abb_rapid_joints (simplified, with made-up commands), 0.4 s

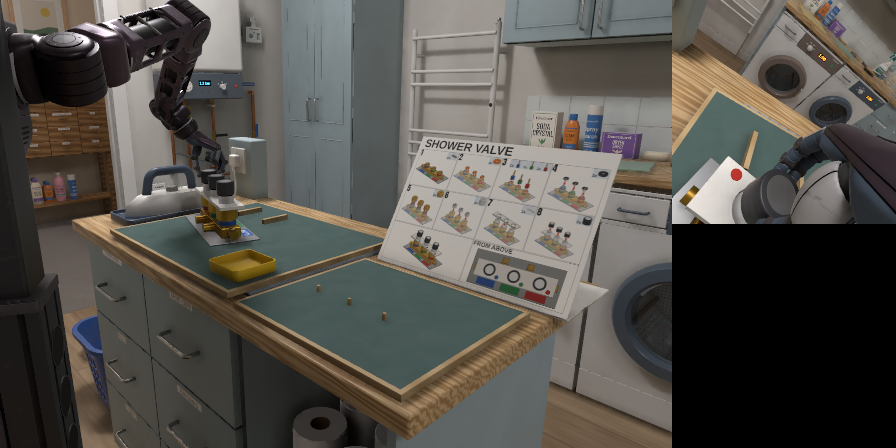R joints -62 143 23 88 -97 63 -52, 530 -377 145, 0 0 -100, 18 -98 0, 35, tips 12 15 104, 20 62 105, 5 62 105, -8 36 47, -18 35 43. Torso joints 712. Base. Camera -848 -341 372, 93 -26 -27, -27 -96 0
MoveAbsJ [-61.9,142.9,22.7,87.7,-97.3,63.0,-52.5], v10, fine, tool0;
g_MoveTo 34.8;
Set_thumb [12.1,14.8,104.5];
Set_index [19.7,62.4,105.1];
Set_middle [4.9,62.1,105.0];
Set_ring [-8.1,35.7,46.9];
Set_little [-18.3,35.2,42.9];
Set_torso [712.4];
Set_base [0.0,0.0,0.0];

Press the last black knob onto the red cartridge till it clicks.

MoveAbsJ [-61.5,142.9,22.6,87.8,-97.2,63.3,-52.6], v10, fine, tool0;
g_MoveTo 36.7;
Set_thumb [12.2,12.5,104.5];
Set_index [20.3,64.4,105.2];
Set_middle [5.0,64.1,105.3];
Set_ring [-8.2,35.0,47.0];
Set_little [-18.0,35.2,43.0];
Set_base [0.1,0.0,0.0];
